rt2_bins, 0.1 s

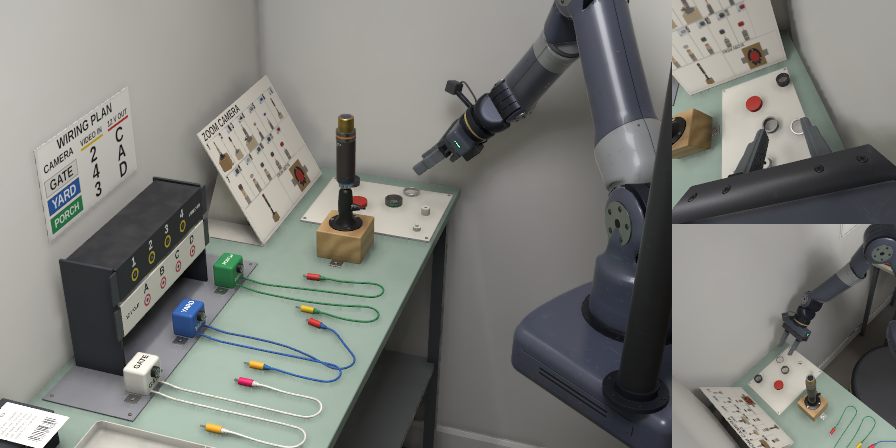R 619 -56 83, 61 38 -69, 52 -85 0, 48. Camera -671 1115 912, 70 -52 -49, -60 -80 0

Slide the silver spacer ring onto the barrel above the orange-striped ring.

0 131 127 121 128 128 127 143
